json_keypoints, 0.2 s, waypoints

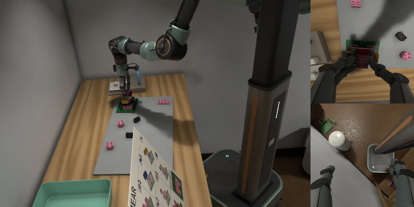R 46 -256 204, -34 -5 -94, -7 100 -3, 126, tips 0 -75 146, 12 74 147, -12 74 147. L 434 399 112, 0 0 -100, -67 74 0, 33, tips 0 26 145, 12 -24 146, -12 -24 146. Base. Camera -647 1112 839, 65 -54 -54, -67 -74 -7
{"right": {"points": [86.5, -249.8, 316.7, 50.7, -329.2, 206.5, 40.4, -183.5, 201.7], "thumb": [0.0, -74.9, 145.6], "index": [11.5, 73.7, 146.7], "middle": [-11.5, 73.7, 146.7]}, "left": {"points": [434.0, 399.6, 231.7, 416.1, 419.0, 111.6, 451.5, 379.6, 111.7], "thumb": [0.0, 26.4, 144.6], "index": [11.5, -23.5, 145.9], "middle": [-11.5, -23.7, 146.0]}, "base": [0.0, 0.0, 0.000]}

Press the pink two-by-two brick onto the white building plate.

{"right": {"points": [85.1, -250.0, 316.6, 49.8, -329.7, 206.4, 39.4, -184.0, 201.3]}, "left": {"points": [421.7, 404.8, 256.7, 397.8, 430.4, 136.7, 444.6, 378.3, 136.7], "thumb": [0.0, 34.4, 145.6], "index": [11.5, -32.6, 145.9], "middle": [-11.5, -32.8, 146.0]}, "base": [0.0, -0.2, 0.000]}
